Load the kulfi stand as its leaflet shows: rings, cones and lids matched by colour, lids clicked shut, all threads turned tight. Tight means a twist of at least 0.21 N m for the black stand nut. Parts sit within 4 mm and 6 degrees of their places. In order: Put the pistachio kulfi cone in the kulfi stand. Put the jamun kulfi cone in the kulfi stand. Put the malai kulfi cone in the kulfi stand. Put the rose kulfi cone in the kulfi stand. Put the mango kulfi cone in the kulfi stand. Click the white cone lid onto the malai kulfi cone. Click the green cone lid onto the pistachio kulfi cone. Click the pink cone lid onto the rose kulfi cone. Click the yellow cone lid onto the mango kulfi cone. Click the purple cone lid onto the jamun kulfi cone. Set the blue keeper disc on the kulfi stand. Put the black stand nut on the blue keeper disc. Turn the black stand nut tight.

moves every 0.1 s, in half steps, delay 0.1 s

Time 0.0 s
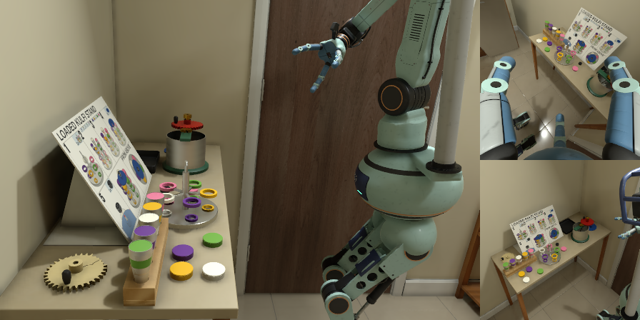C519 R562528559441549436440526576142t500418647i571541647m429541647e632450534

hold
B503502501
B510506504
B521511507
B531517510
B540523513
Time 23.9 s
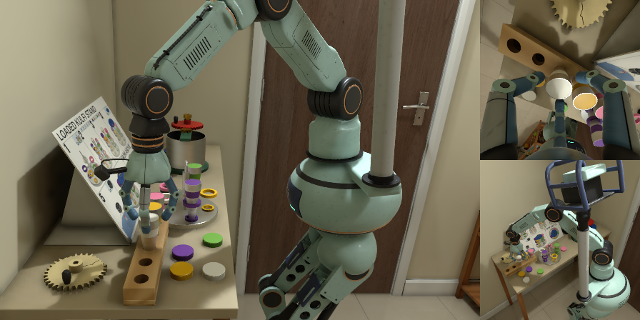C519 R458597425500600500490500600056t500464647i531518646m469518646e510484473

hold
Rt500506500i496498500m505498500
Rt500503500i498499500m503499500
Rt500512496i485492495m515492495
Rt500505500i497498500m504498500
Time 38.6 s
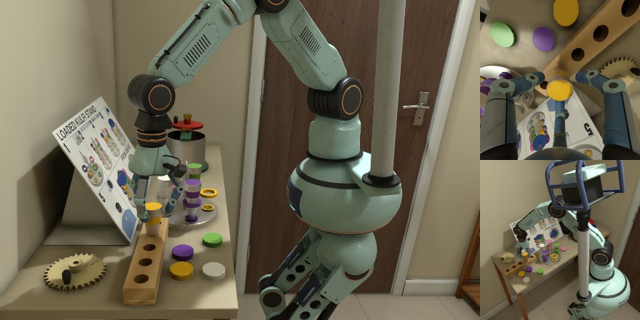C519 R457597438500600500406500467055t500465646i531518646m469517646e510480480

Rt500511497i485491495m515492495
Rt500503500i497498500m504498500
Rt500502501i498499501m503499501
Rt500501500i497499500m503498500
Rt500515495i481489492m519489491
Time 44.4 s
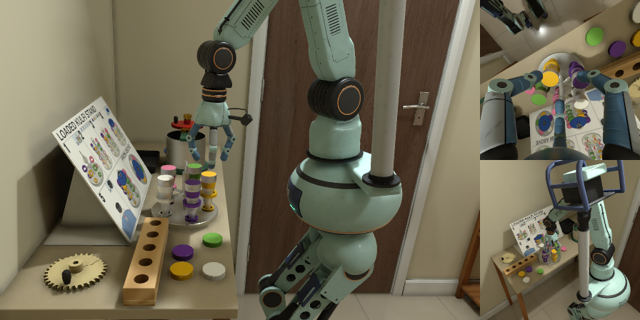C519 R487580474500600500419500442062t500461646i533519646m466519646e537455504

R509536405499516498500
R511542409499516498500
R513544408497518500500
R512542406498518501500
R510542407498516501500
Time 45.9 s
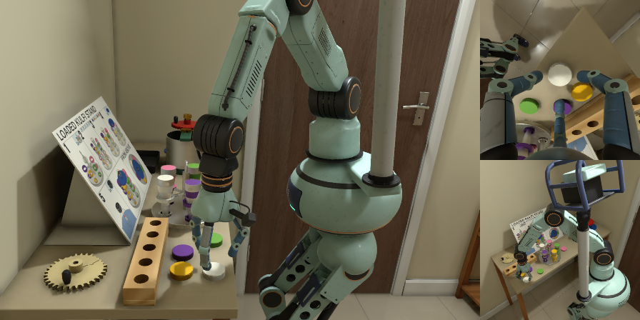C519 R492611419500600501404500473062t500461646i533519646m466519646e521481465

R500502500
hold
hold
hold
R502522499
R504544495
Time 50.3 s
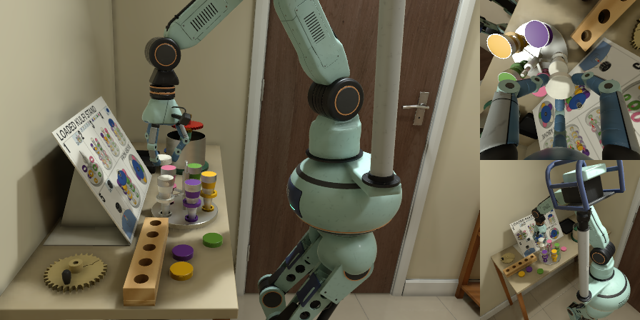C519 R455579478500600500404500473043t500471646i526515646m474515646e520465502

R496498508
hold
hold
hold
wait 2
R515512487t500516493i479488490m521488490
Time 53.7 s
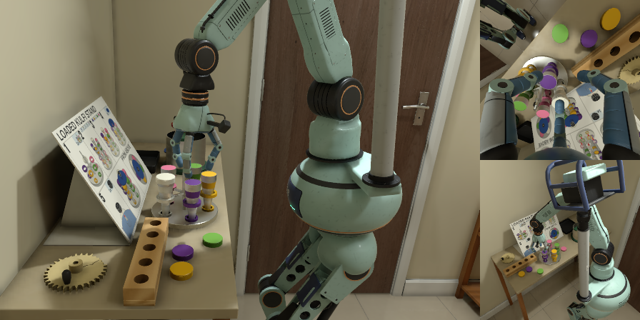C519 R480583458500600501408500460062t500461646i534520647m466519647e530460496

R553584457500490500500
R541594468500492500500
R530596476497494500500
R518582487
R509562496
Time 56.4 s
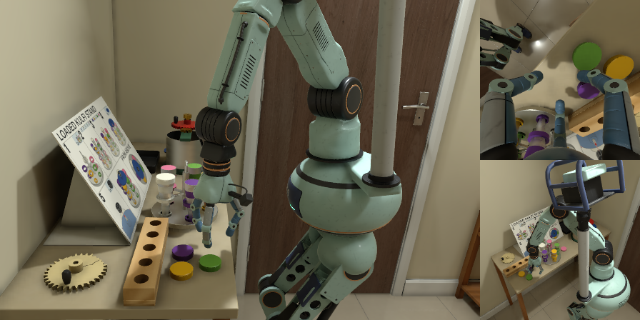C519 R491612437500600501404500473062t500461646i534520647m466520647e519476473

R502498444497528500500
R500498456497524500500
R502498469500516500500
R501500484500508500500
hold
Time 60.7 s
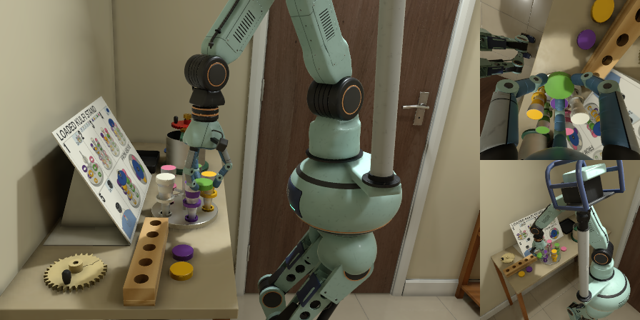C519 R482586459500600499400500502042t500470646i525514646m475515646e529461494

R476458591502508499500
R476464593502508499500
R475472596503508500500
R473478597503506500500
R475484599502506499500
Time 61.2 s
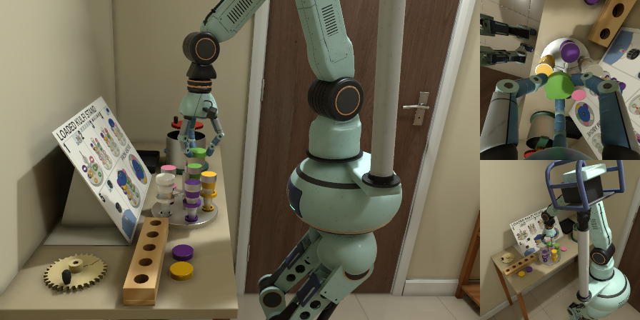C519 R476575487500600499400500510042t500470646i525514646m475515646e537455509

R475496599503508500500
R477512582503506500500
R485530555503504500500
R490530527
R497516510
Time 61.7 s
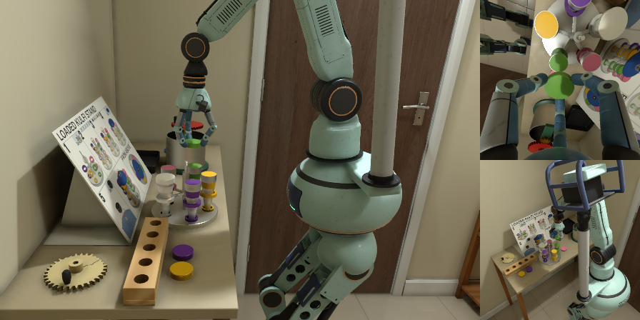C519 R471579505500600500401500514042t500470646i525514646m475515646e534456513

hold
hold
hold
Ri488493495m513490494
hold
hold
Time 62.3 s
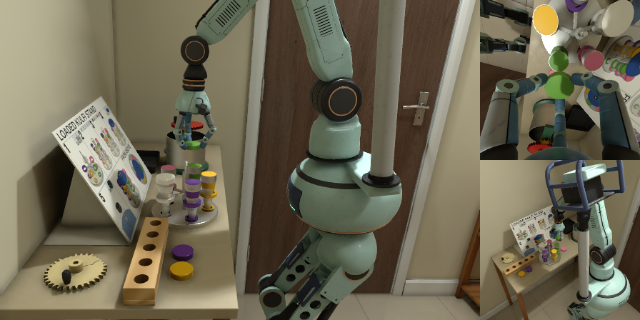C519 R471579505500600500401500514043t500470646i525514646m475514646e533456513

R509514481t500519493i479488490m523485489
R516526464t500528487i468482481m533480479
R514534471t500528486i468481480m534479478
R506538488t500528486i468482480
R502536496
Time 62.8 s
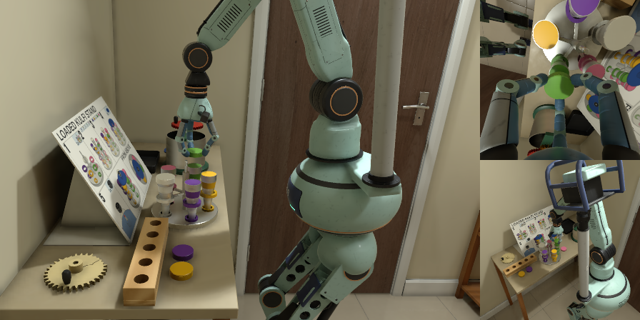C519 R474584500500600501401500514041t500470646i524513646m475514646e531457511

R500532500
R500528500
R500526500
R500524500
R500522500
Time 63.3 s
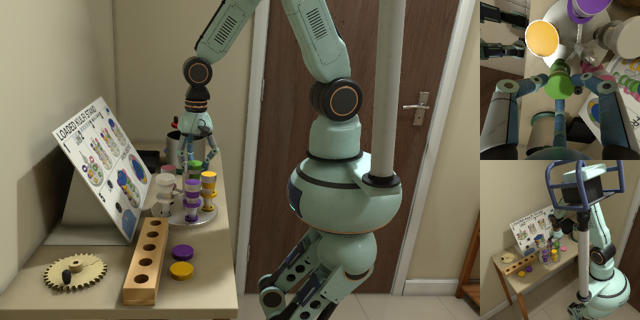C519 R474592500500600500401500514041t500471645i523514646m475514646e525460510

R501518502
Rt500527488i468481479m534480478
hold
R500516500
R500514500t500521492i474485486m527484486
R500504500t500507498i490495497m510494497
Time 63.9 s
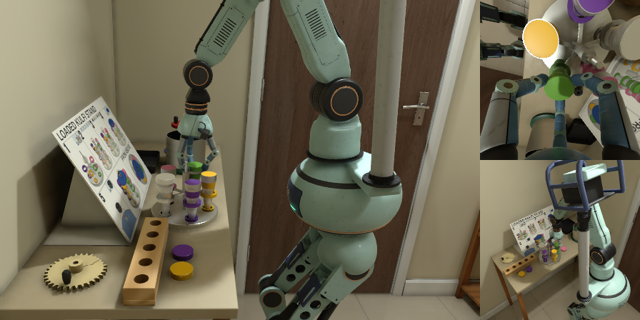C519 R474593500500600500401500514041t500471645i524514645m475515645e524461509

R500494500t500499500i500501500m499500500
R500494500t500497500i502502500m498501500
R500490500t500496500i503502500m496502500
R500470500t500492500i508504500m493504500
R501446502t500493501i508504501
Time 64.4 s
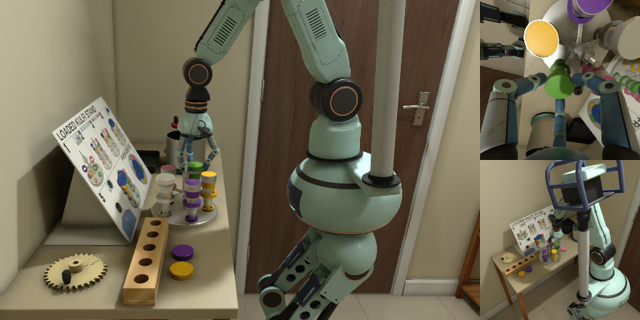C519 R474592500500600500401500514047t500467645i526516646m472516646e525460510

R501424504500490500500t500496501
R497418507500480500500
R497444510500472500500
R498480511499466498500
R496502512499464498500m500500501
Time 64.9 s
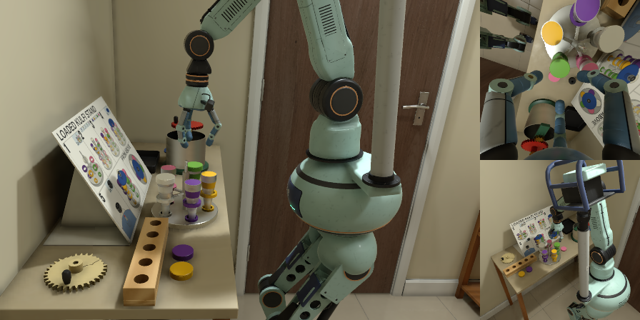C519 R474575501499600500400499501062t500461646i534519647m466520646e538454512

R495512513500464500500
R496516512503464500500
R496516512503464500500
R498516514500464500500
R498516514500464500500
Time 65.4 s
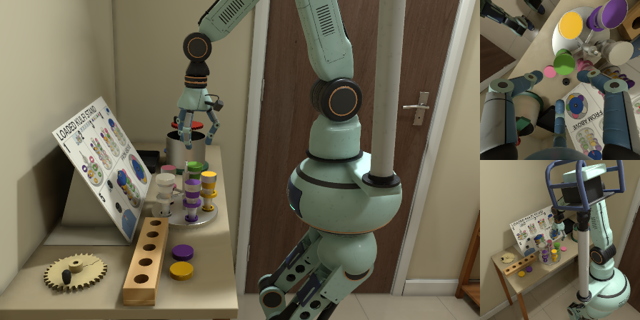C519 R473578505500600500407500464062t500461647i534520647m466520647e535455513

R496516512500464500500
R498516511500464500500
R499516513500464500500
R498516514501464502500
R498516514501462502500
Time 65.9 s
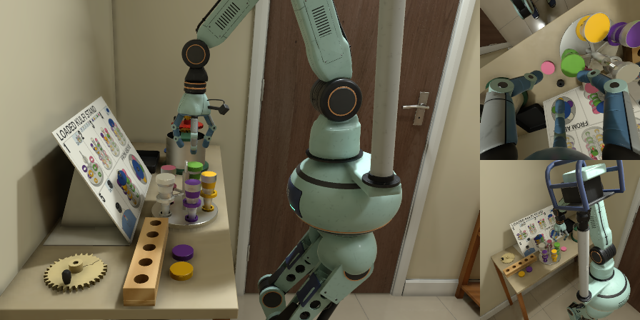C519 R472582508500600500425500434062t500461647i534520647m466520647e532457513

R496514512500462500500
R496514512500464500500
R498516514500466500500
R498516514500464500500
R496516512500464500500
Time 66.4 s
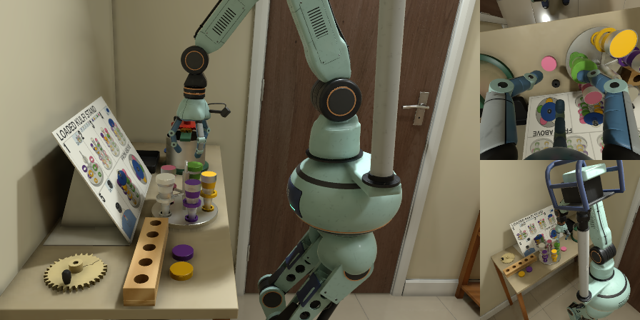C519 R471586512500600500449500414062t500461647i534520647m466520647e529458514

R496516512501464502500
R498516514501464502500
R499514513500462500500
R496514512500462500500
R496516512500464500500
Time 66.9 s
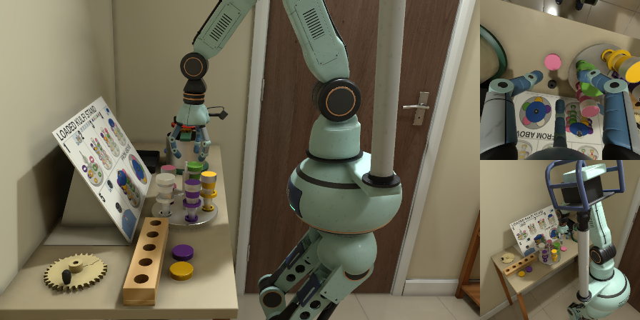C519 R471590516500600500486500401062t500461647i534520647m466520647e525460516

R498516514500464500500
R498516514501464502500
R496524512501464502500
R498550511500468500500
R498572511500472500500
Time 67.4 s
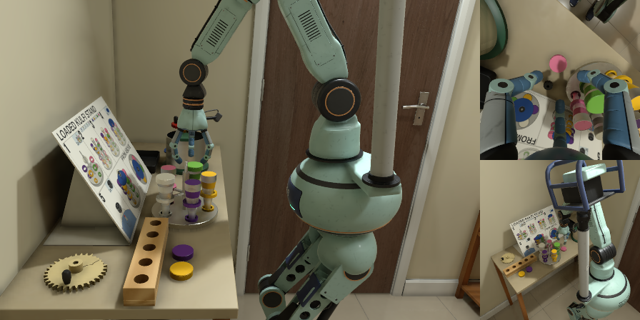C519 R470596519500600500520500402062t500461647i534520647m466520647e518464517

R500572507500482500500
R500560503501494502500
R500534500
hold
R500498500500500500500
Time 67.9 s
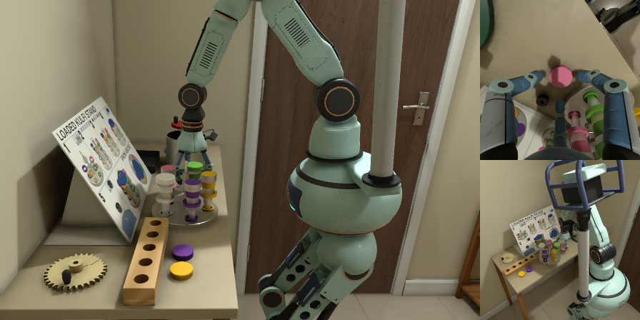C519 R470611520500600500530500405062t500461647i534520647m466520647e509471518

hold
R500500500
hold
hold
R502524499
R500546497
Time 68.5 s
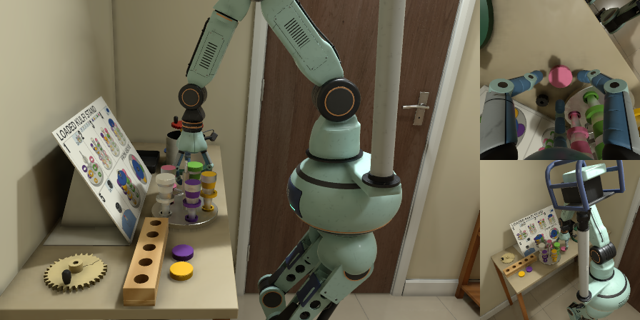C519 R470611520500600500530500405062t500461647i534520647m466520647e508472518

R499544498
R500528500
R502512499
R500504500
hold
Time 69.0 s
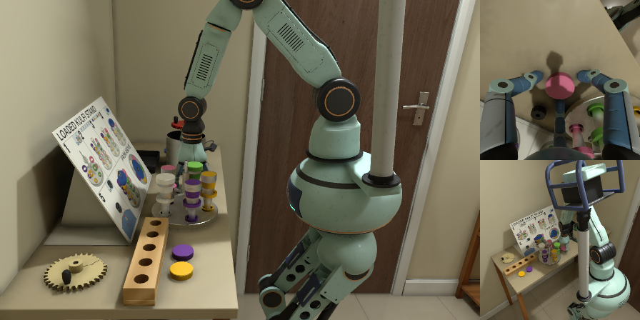C519 R470620520500600500530500405062t500461647i534519647m466520647e503477518

hold
Rt500505500i496497500m505497500
hold
Rt500505500i496497500
Rt500505500i495498500m505497500
Rt500505500i495498500m505497500
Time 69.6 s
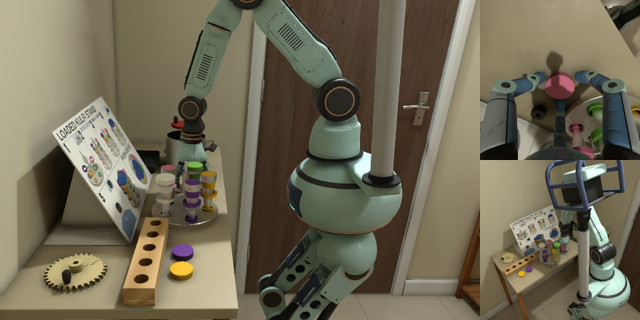C519 R470620520500600500530500405054t500466646i531518647m470518647e503477518

Ri495498500
Rt500503499i495497499m505497498
Rt500509497i488493496m512493495
Rt500514495i483490493m518489492
Rt500512496i485491494m515491494
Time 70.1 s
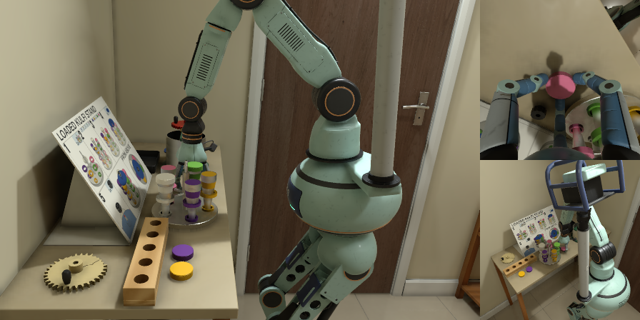C519 R470620520500600500530500405043t500471646i526515646m474515646e503477518

R500500500t500510497i486492495m514492495
Rt500509497i488493496m512493496
Rt500508497i489494496m511494496
R500496500t500507498i490495497m510495497
R500476500i491495497m509495497
R499450498t500506498
R499424496
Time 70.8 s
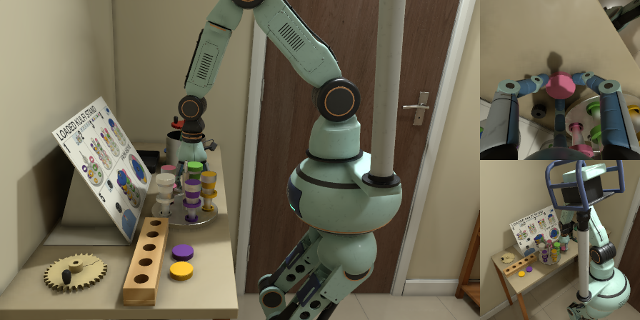C519 R470618520500600500530500405043t500471646i526515646m474515646e504475518

R497410492i492496497m508496497
R492402486500498500500
R489402478
R483408466499498498500
R475416454499496498500t500507498i491495497m509495497
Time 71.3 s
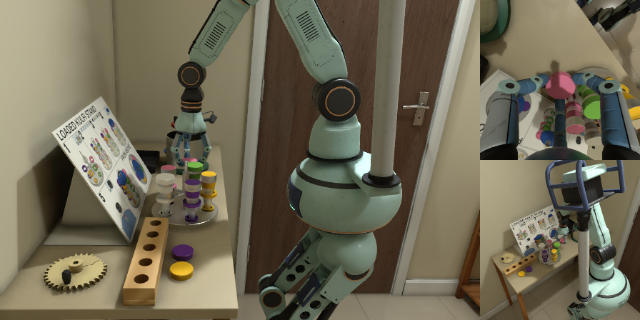C519 R468593517499600500531500405043t500471646i526515646m474515646e522462516

R467432440i490495497m510494497
R461452427499496498500
R455478416499494498500
R457498415500494500500
R464508428500496500500i491495497m509496497
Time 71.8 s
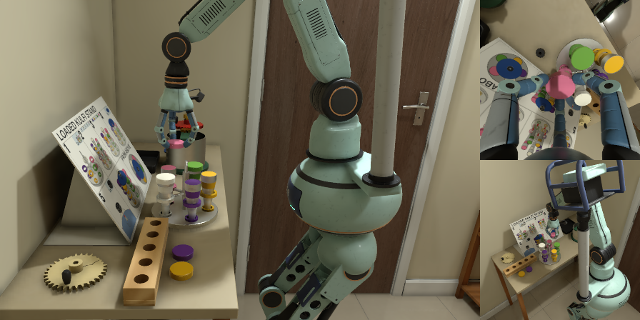C519 R458577497500600500535500406043t500471646i526515646m474515646e523461509

R473512448498496501500
R487508475t500506498i492495497m508496497
hold
R500500500i492496497
hold
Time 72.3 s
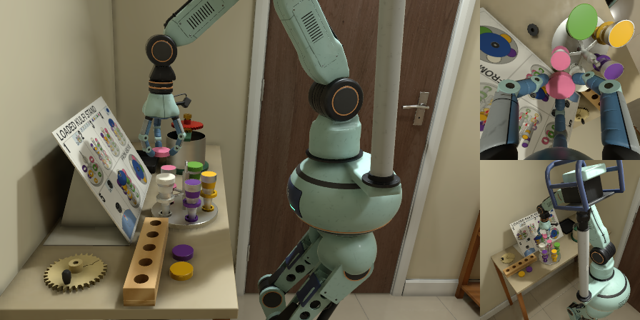C519 R453579488500600500537500407043t500471646i526515646m474515646e520464506

hold
Rt500507498i491495497m509495497
Rm510495497
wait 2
R513512518t500514494i482490492m518490492
R524524534t500524489i470483484m530483484
R520532528t500528486i465480478m534480478
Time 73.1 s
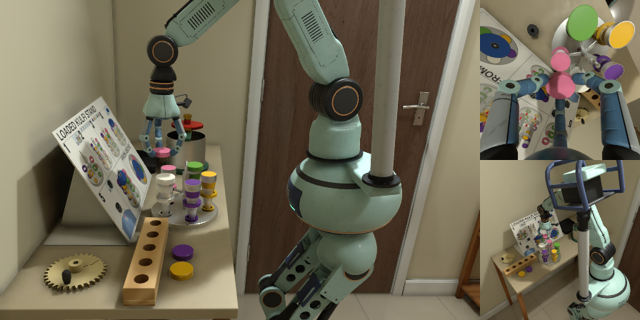C519 R455581491500600500537500407042t500472646i526515646m475515646e520463507

R509538513m534480478
R502538503
R500532500
R503528500
R501526502
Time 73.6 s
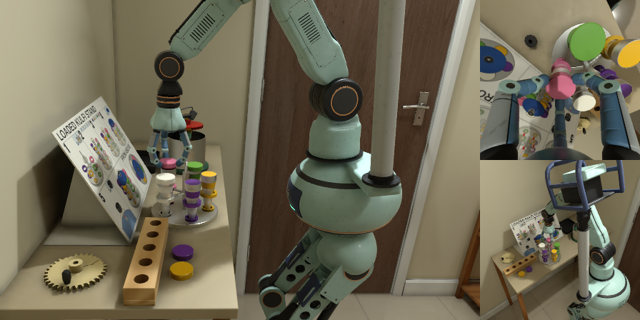C519 R457590493500600500537500407041t500473645i526514646m475514646e517466507

R500524500
R500522500
R500518500
R500516500
hold
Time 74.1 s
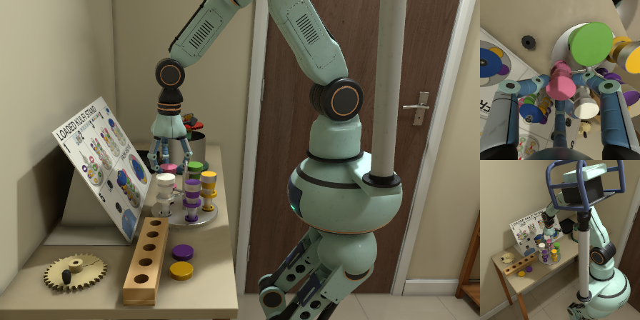C519 R457593493499600500537500407041t500473645i526515645m475514645e515467506

hold
R500506500t500514495i481489493m519489492
R500496500t500501500i499500500m501500500
R500494500t500498500i501501500m499501500
R500490500t500496500i503502500m497502500
R499472498t500492500i506503500m493503500
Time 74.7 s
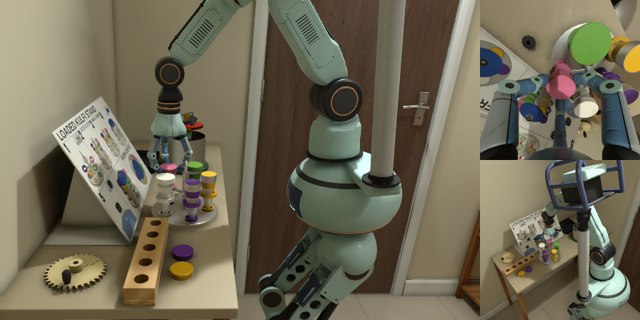C519 R457592493500600500537500407046t500471646i528516646m473516646e515467506

R501450494t500490500i507504500m492504500
R506430481t500493500i505502500m495503500
R511422460500498500500t500497500
R517444434500494500500t500499501
R522474413500492497500
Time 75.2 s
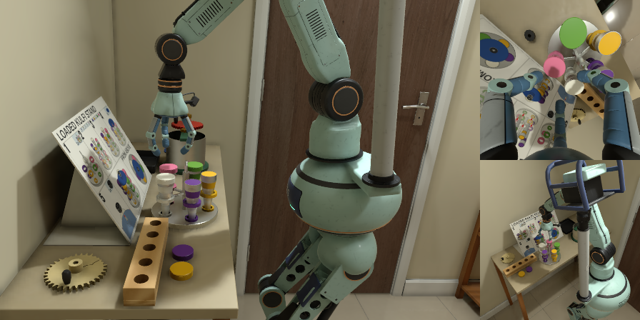C519 R459576485499600500539501408062t500461646i534519646m466520646e525461506

R525502404500492497500i500500501
R525520404499492498500
R526532405497492500500
R524538409497494500500
R525544411500494500500
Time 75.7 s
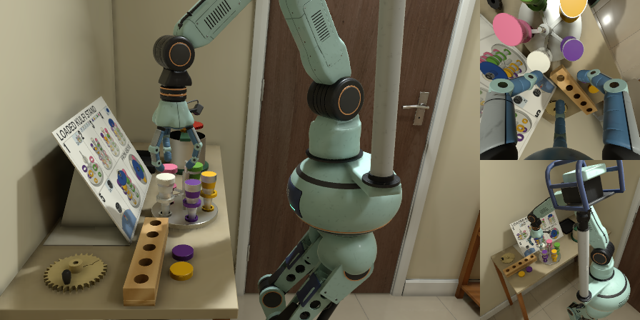C519 R466581459500600500545500411062t500461647i534519647m466520646e523464495

R524550412500492500500
R523554415497492500500
R521556419497494500500
R523560422498494501500
R522562421498494501500
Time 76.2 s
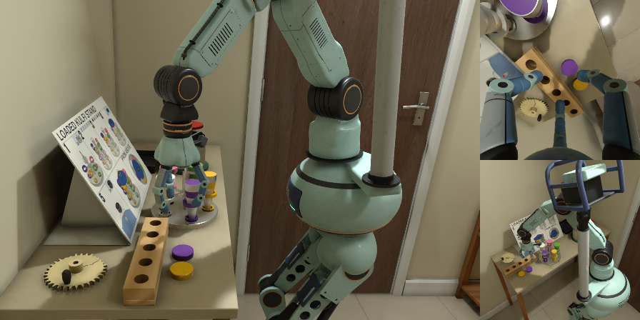C519 R471594438500600501551500414062t500461647i534519647m466520646e518472483

R520564422498494501500
R520562427497494500500
R517552441
R512536457500496500500
R507518478
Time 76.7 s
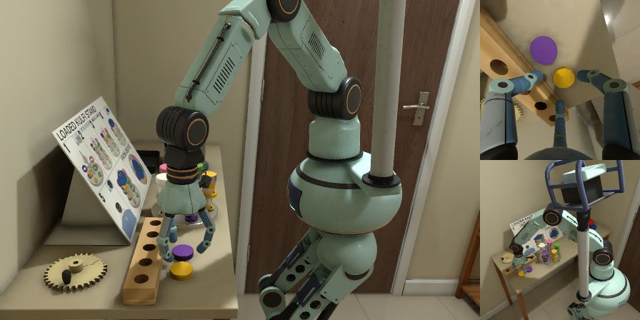C519 R476610418500600501555500417062t500461647i534519647m466520646e514486466

hold
hold
hold
hold
R500524500
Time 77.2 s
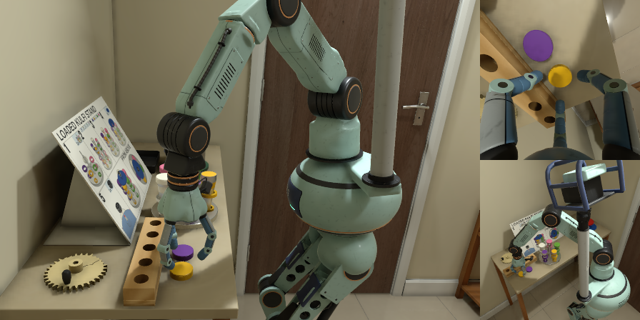C519 R476611417500600500556500417062t500461647i534519647m466520646e514487465

R501546502
R500544500
R500528500
R498512501
hold
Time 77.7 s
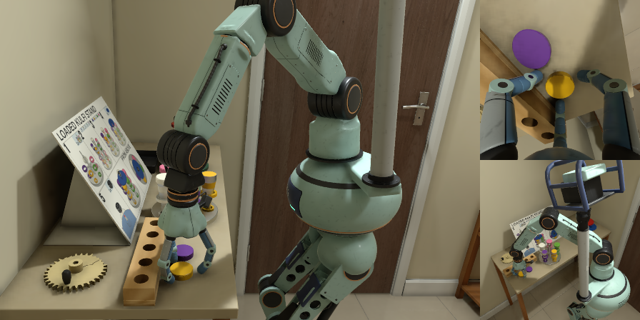C519 R476620417500600500556500417062t500461647i534519647m466520646e512492463

R500500500
hold
Rt500505500i495498500m504497501
Rm508495501
Rt500505500i495497500m504498500
Rt500505500i495497500m505497500
Rt500501500i498499499m502499499
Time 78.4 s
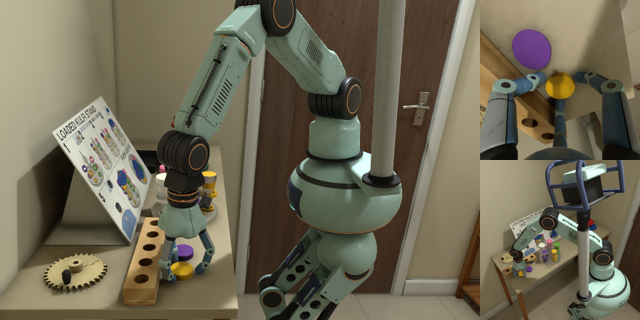C519 R476619417500600500556500417051t500466647i529517647m472516647e512492463

Rt500508497i490494496m512493496
Rt500516494i479488491m522487490
Rt500520492i475486488m526485487
hold
Rt500518493i477488489m524487488
